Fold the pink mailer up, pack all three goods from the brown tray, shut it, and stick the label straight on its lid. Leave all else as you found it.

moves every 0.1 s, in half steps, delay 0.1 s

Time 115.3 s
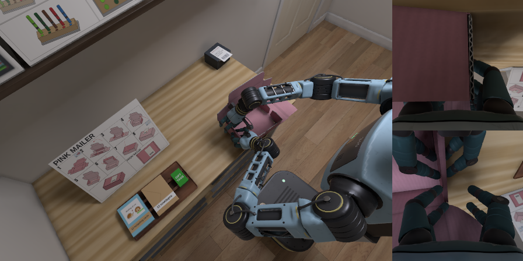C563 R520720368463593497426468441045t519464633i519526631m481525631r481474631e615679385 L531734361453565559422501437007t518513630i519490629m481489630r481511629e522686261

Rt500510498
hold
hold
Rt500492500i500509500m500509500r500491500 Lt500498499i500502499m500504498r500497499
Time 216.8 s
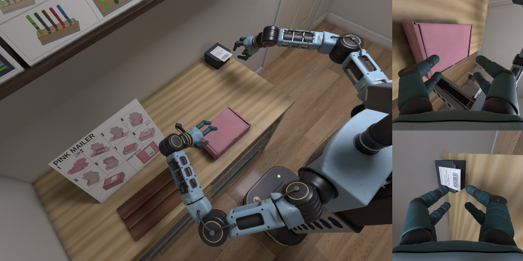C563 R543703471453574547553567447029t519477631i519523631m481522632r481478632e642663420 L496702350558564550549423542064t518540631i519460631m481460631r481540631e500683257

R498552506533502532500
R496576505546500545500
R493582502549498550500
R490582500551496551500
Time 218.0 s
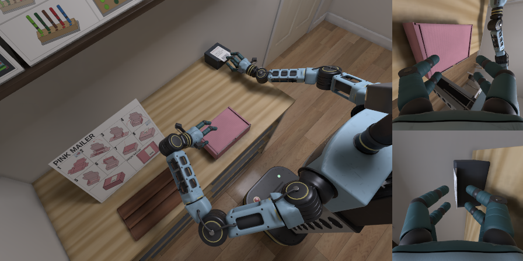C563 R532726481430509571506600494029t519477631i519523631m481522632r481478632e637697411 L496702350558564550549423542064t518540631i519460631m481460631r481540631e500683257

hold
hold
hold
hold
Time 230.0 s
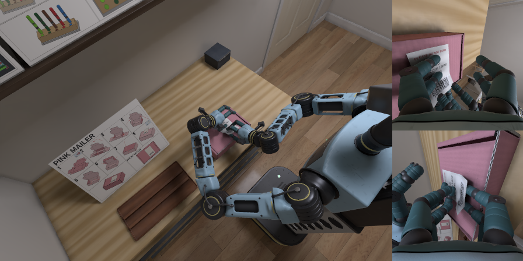C563 R526720362447562559541579454020t519484631i519520631m481517631r481483631e606706383 L519716377557565551549424542063t518540631i519461631m481461631r481540631e502694276

Ri500497500 Li500480498m500472495
Ri500497500 Li500480498
hold
L500518497498500499500i500480498m500472495
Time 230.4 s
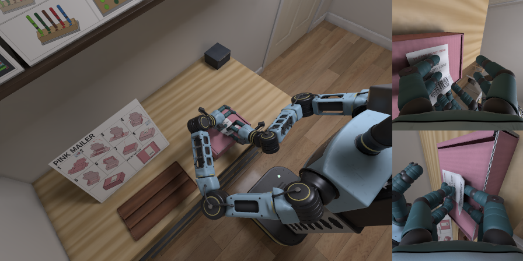C563 R526720362448562559541579454017t519484631i519517631m481516631r481484631e606706382 L519716377557564551549424542064t518540631i519461631m481460631r481540631e502694276

Li500479498
R499502502
hold
hold
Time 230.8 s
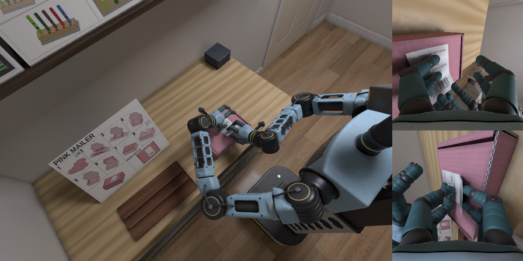C563 R526720362448562559541579454016t519484631i519516631m481516631r481484631e606706382 L519716377557564551549424542064t518540631i519461631m481460631r481540631e502694276

Lm500472494
R497500500e493480515 Li500478498
Ri500501501e482448535
Re472416547 Lm500472495
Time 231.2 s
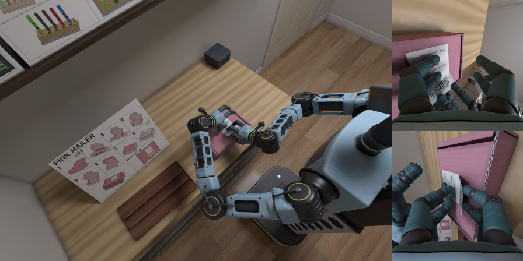C563 R526720362448562559541579454015t519484631i519515631m481516631r481484631e606706383 L519716377557564551549424542064t518540631i519460631m481459631r481540631e502694276

R499500502500500500500e468396549
Ri500501500e467384540 Li500478497
Re467378528
Ri500502500e471370517
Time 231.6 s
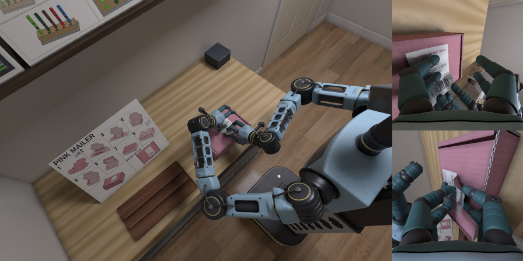C563 R526720362447561559541579455016t519483631i519515631m481516631r481484631e601691390 L519716377557565551549424542064t518540631i519460631m481459630r481540631e502694276

Re473366504
Re476366491 Li500477497m500473496
R503498500e482386481 Le503508500
R508498493e486418479
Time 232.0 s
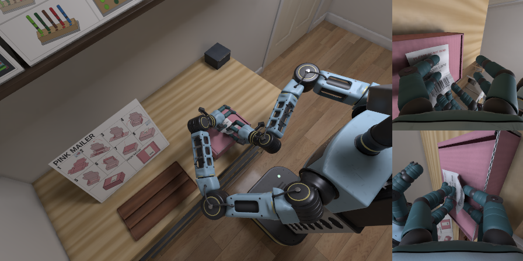C563 R526720362447561559541579455017t519483631i519516631m481516631r481484631e596670391 L519716377557564551549424542064t518540631i519460631m481459631r481540631e502695276

R514494486e489440481
R519496479e496478492
R523494475i500498499e495494491
R525494472i500497498 Li500476497
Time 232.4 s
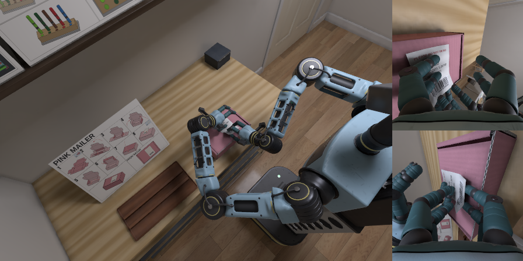C563 R527720361447561559541579455019t519483631i519519633m481517631r481484631e594660389 L519716377557564550549424542064t518540631i519460631m481459631r481540631e502694276

R530492470497500497500i500497498 L500518500m500473496
R535492466492500494500i500496497e498492496
R540490466489500488500e500490497 Li500476497
R542490464486502486500i500495497e502490501
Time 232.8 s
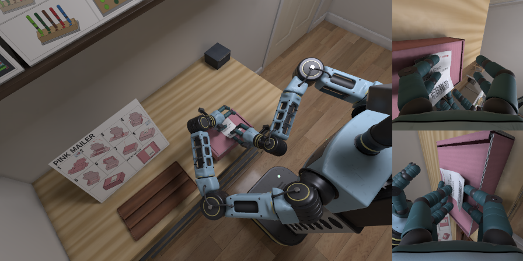C563 R530720356447563557542578454019t519483631i519518633m481517631r481484631e594659388 L519716377557565550549424543065t518540631i519459631m481458631r481541631e502694276

R537490471487502487500i500498498 L500520503m500474496
R520496485 Lm500475496
Ri500501501
R503500500i500501501 Li500478497
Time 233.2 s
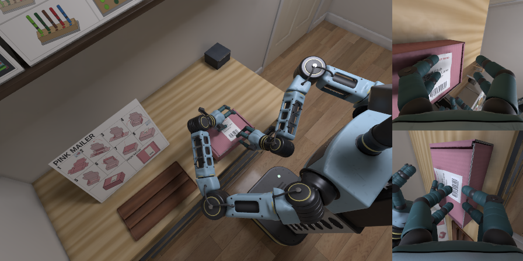C563 R536718352451569553546572449016t519483631i519515630m481516631r481484631e594658388 L519716377557565550549424543065t518540631i519459631m481458631r481541631e502694276

Lm500476497
hold
hold
Lm500477497
hold
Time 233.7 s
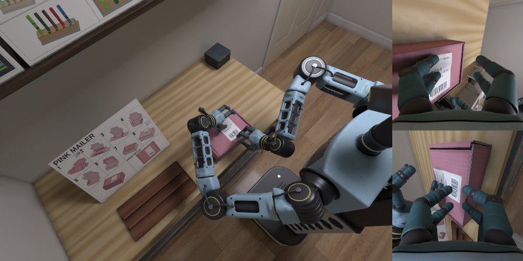C563 R537718351452569553546572448017t519483631i519516631m481516631r481484631e594658388 L519716377557565550549424543065t518540631i519459631m481458631r481541631e502694276

R497502503
Li500478497m500478497
hold
Li500479497
hold
Lm500479497
hold
R509494505491506498500t500489500i500511500m500511500r500489500 L500516503
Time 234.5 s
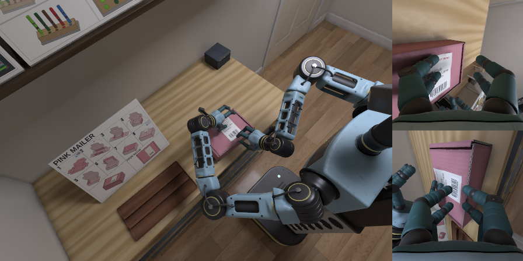C563 R536718352452569553546572448017t519483631i519516631m481516631r481484631e594658388 L519716377557565550549424543065t518540631i519459631m481458631r481541631e502694276

R528478510477520494500t500488500i500512500m500512500r500488500 L500502503m500479497
R547462515459534490500 L500490503
R559452517449542487500t500496500 L500478503m500480497
R563452530446546490500e560490569 L500470500i500483497m500484497
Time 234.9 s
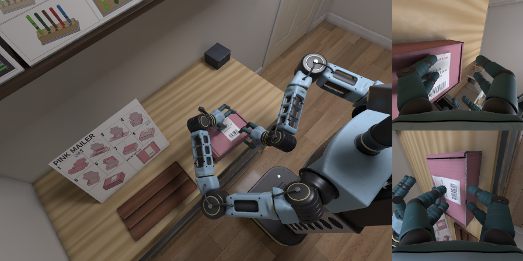C563 R540716353458576550543565437037t519473631i519526631m481526631r481474631e597658392 L519715377557565550549424543069t518540631i519456631m481455631r481541631e502694276

R566460556448550494500e580488580 L501464498i500489498m500491498
R569470584452552499500 L510464490i500497499m500502500
R571476606453554504500 L524474476500504500500i500513502m500515502
R571482619453556504500 L537488463500506500500i500517502m500517502
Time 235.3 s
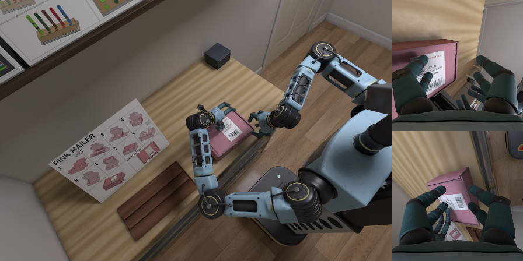C563 R550709360472590533524540412040t519472631i519528631m481528631r481472631e609658405 L519710377558564550548424543083t518540631i519441629m481441629r481541631e501692276

R570484623455558505500 L545496454500506500500i500516502m500514501
R561486606462550503500 L546498450501506498500
R540490568476532501500 L547498448500508500500
R520496532 L541504456
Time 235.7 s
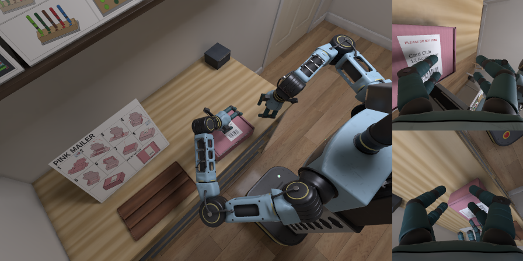C563 R562706381478596515491514401040t519472631i519528631m481528631r481472631e633662418 L526708369559564549550424541066t518540631i519458631m481458631r481541631e501692270

L527514470
L513524484
L504530495
L501532498
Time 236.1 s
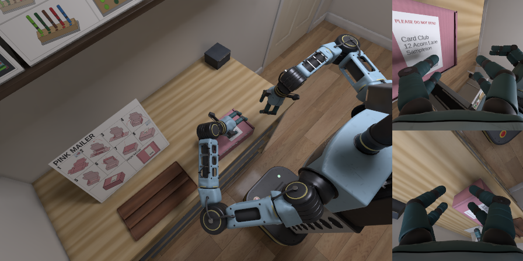C563 R564706383479597513488511401040t519472631i519528631m481528631r481472631e638663419 L530711365560565547551424540065t518540631i519459631m481459631r481541631e502692264

L503530500
L501528498
L501524498
L501520498
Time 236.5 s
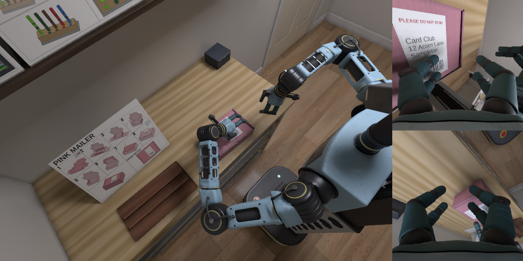C563 R564706383479597514488511401040t519472631i519528631m481528631r481472631e638663419 L530716365560565547551424540065t518540631i519459631m481459631r481541631e503693264

hold
L503504500
L504488501i500496500m500498501
L504474501i500495500
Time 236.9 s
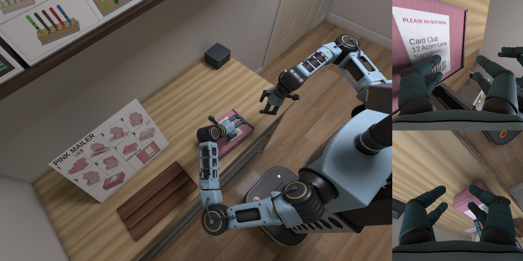C563 R564706383479597514488511401040t519472631i519528631m481528631r481472631e638663419 L530717364560565547551424540061t518540631i519463631m481461631r481541631e503694263

L504462501i500495500
L503458500i500499500
L501458498
L486464486502504501500
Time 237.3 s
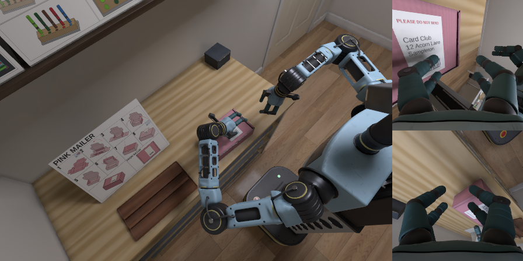C563 R564706383479597514488511401040t519472631i519528631m481528631r481472631e638663419 L530711365560565547551424540066t518540631i519459631m481459631r481541631e502693264

L451472458502508507500
L417480431504512511500
L395486413503516515500
L388488407505518517500
